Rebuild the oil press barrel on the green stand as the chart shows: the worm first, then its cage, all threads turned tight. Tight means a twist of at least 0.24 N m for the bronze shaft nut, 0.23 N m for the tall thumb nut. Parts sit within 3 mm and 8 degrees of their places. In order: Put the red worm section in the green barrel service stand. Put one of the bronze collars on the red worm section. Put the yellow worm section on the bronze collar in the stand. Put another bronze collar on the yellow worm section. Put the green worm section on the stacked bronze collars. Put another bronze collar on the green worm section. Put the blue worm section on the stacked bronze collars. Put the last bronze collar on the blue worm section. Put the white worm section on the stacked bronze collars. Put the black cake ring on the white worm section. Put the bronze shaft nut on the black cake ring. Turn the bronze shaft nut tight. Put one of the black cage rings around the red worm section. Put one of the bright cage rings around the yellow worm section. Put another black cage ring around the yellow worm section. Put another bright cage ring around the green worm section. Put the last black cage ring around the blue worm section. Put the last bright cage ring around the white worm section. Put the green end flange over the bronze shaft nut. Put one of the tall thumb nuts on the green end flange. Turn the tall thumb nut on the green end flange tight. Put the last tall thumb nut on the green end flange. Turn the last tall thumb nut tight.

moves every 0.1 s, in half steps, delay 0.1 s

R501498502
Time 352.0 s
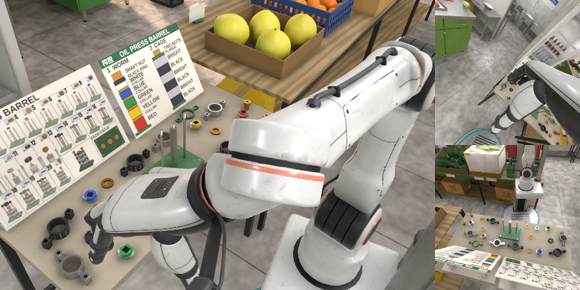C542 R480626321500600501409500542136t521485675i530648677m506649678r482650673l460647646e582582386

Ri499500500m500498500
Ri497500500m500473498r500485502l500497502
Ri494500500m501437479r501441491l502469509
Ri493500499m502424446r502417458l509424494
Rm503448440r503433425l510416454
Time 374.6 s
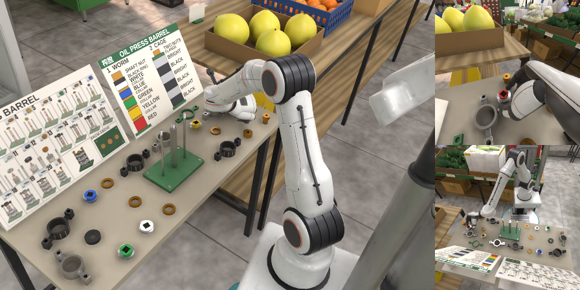C542 R529735558481582554595500533029t521532677i522603678m509562605r486557594l470556585e545620437

Rt500505500i500496500
Rt500505500i499496500
Rt500500499i499496500
Ri500495500
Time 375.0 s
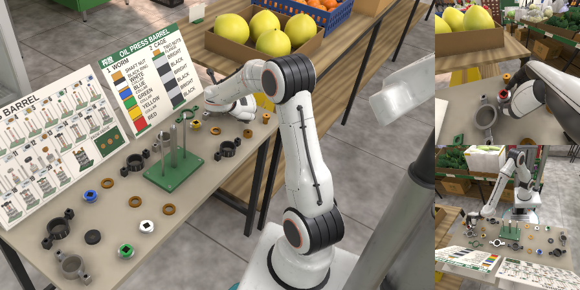C542 R529735558481582554595500533022t521537677i522599678m509562605r486557594l470556585e545620437

Rt501507499i501495499m500500499r500500499l500500499
Rt501513498i501491498m500499495r500500496l500500496
Rt501518496i501487496l501500496
Rt501516496i502486496m500500495r500500496l501501496
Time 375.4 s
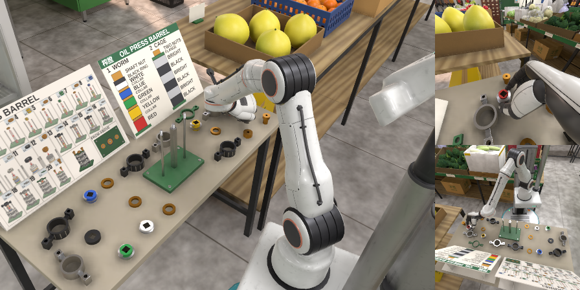C542 R529735558481582554595500533020t522538677i522597678m509562603r486557592l470556583e545620437

Rt501516496i502485496m500500495r500500496l501501496
Ri502484496r500500496
Rt501516496m500500496r500501496l500501497
R501494497m500500496r499501496l500501497
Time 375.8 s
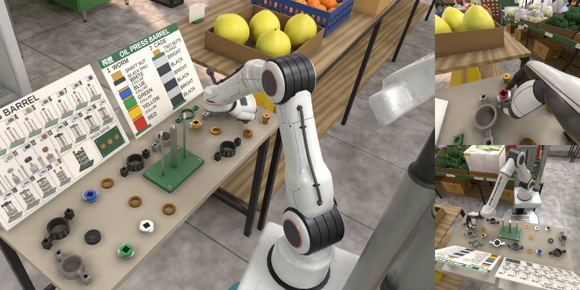C542 R529735558481582554595500532019t521539676i521597678m509561596r487557586l470557577e545620437

R501480497t501517496i502483496m500500496r499501496l500501497
R500462496500502500500t502517496m500501496l500501497
R496444486500504500500r500502498
R489432472500506500500
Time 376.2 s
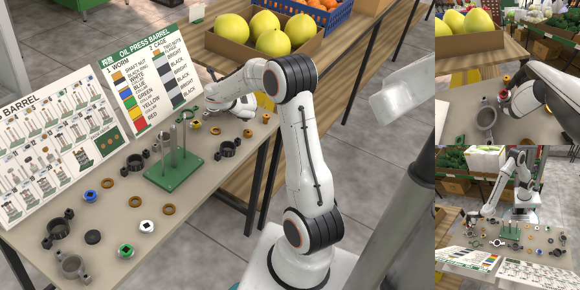C542 R529730558482582554595500531019t521539676i521597678m509562591r486558581l469558574e546617433

R477430447500510500500m500502498r500502498l500501499
R468434427500512500500
R464440413500514500500r499502499
R462444409500516500500
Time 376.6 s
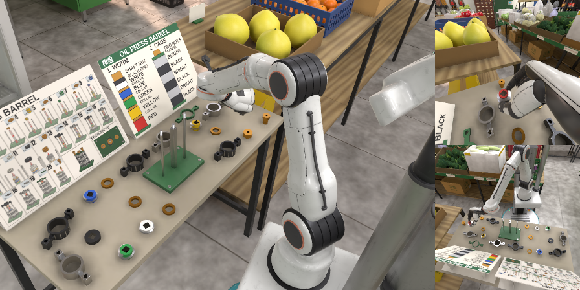C542 R524716546486582556597500524020t521539676i521597678m509564589r486560580l469560572e548611421

R460446410498514501500
R462446409497514499500
R462446409497514499500
R462446409498516501500
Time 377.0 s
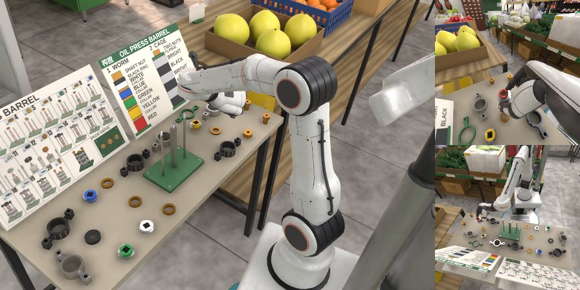C542 R516704527493582557599500513020t521539676i521597678m509564589r485561580l469560572e549608411

R462446409498516501500
R462446409500514500500
R461446412500514500500
R461446412498516501500
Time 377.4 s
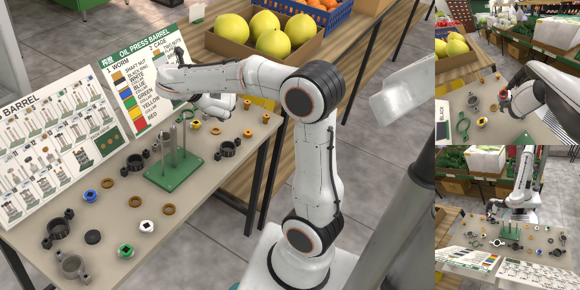C542 R507692507499581558600500503020t521539676i521597678m509564589r485561580l469560572e551607404

R459446411497516499500
R453450414499514498500
R440460422500514500500
R425472433498516501500
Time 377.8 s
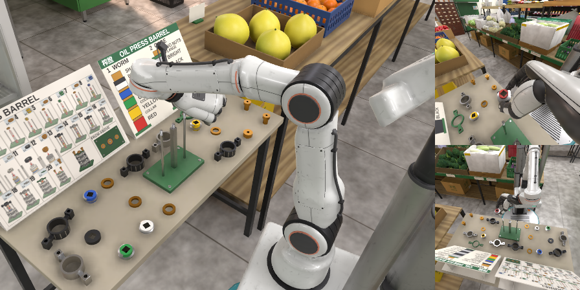C542 R498681489505582558600499492020t521539676i521597678m509564589r485561580l469560572e547607402

R419484449498514501500
R423498467500512500500
R439504482
R456506490
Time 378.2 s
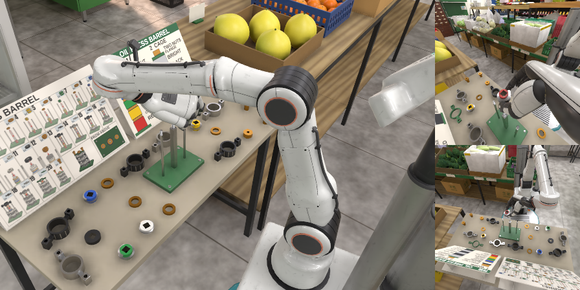C542 R481678479511582556598499482020t521539676i521597678m509564589r485561580l469560572e534612405

R476502496
R490498498
hold
R502498499
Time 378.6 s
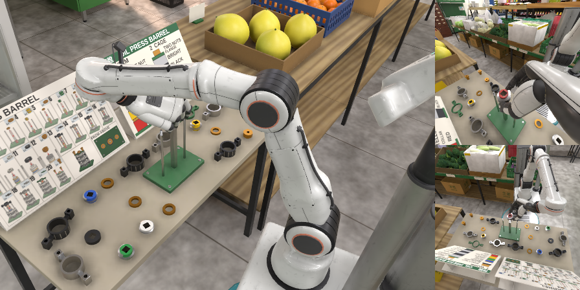C542 R476679478511582556598499482020t521539676i521597678m509564589r485561580l469560572e531613406

hold
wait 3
R503498501
hold
hold
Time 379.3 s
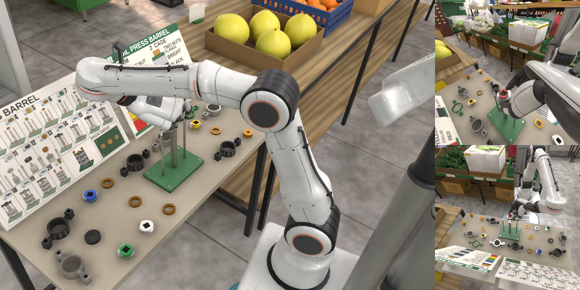C542 R476679478511582556598500482020t521539676i521597678m509564589r485561580l469560572e531613406

hold
R499512503502510499500
R495526504504518498500
R495526504
R500514500500504500500t501518495
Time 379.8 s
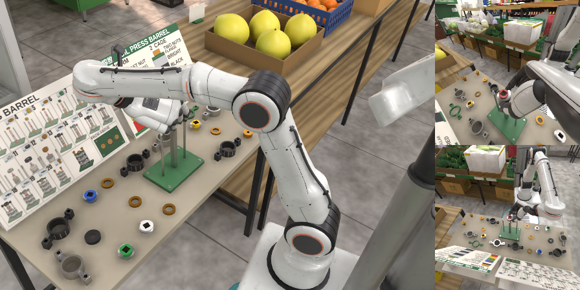C542 R476683479516581557597499474020t521539676i521597678m509564589r485561580l469560572e526616408

R504510498
R503512501
R503514501
R502514499
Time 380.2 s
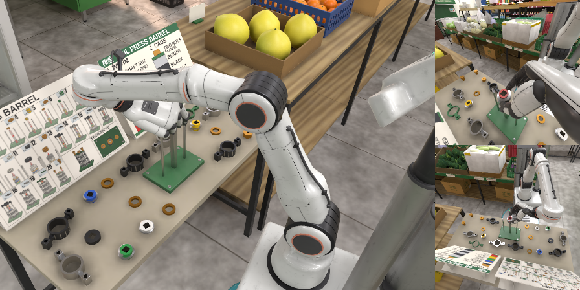C542 R476687479516581556596499473020t521540676i521597678m509564589r485561580l469560572e525616409

R502512499
R502512499
R502514499
R504514498
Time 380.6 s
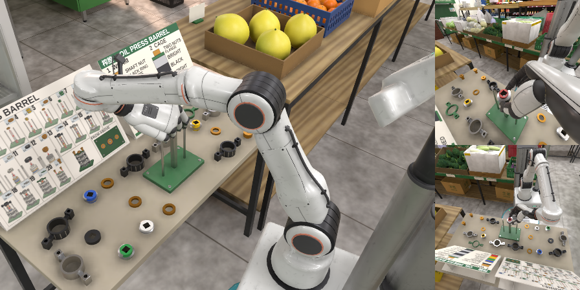C542 R476690479516581556596499473020t521540676i521597678m509564589r485561580l469560572e525617409

hold
hold
hold
R502514499
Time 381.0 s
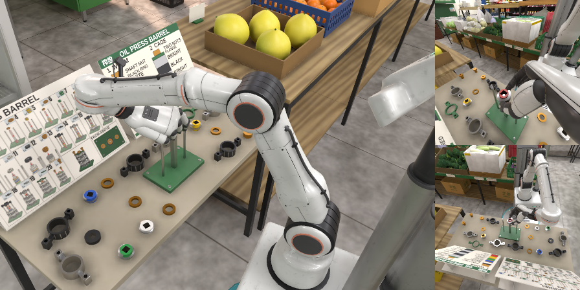C542 R476691479516581556596499474020t521540676i521597678m509564589r485561580l469560572e525617409

R502532499
R503552501
R503562501
R502574499
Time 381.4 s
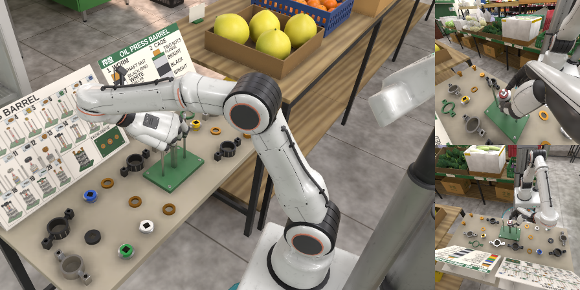C542 R476701479516581557596499473020t521539676i521597678m509565588r485561580l469560572e522618410

R502582499
R502582499
R502578499
R502564499
